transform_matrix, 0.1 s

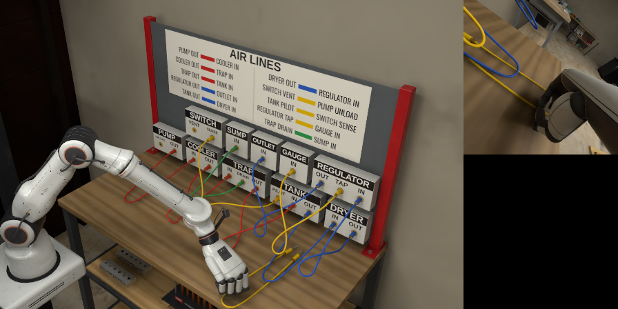R 415 -565 -2, 1 0 -100, -12 -99 0, 0, tips 24 56 155, 26 75 157, 9 61 102, -14 57 91, -30 56 82. Base. Camera -508 -1279 1251, 67 52 -53, 62 -79 0
matrix: 0.992 -0.125 0.007 0.415 -0.125 -0.992 0.000 -0.565 0.007 -0.001 -1.000 -0.002; gripper: 0.000; thumb: 0.024 0.056 0.155; index: 0.026 0.075 0.157; middle: 0.009 0.061 0.102; ring: -0.014 0.057 0.091; little: -0.030 0.056 0.082
base: 0.000 0.000 0.000

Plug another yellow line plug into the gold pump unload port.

matrix: 0.992 -0.124 0.005 0.410 -0.124 -0.992 0.002 -0.559 0.005 -0.002 -1.000 0.001; thumb: 0.026 0.067 0.150; index: 0.029 0.064 0.152; middle: 0.009 0.061 0.097; ring: -0.014 0.057 0.087; little: -0.029 0.057 0.078
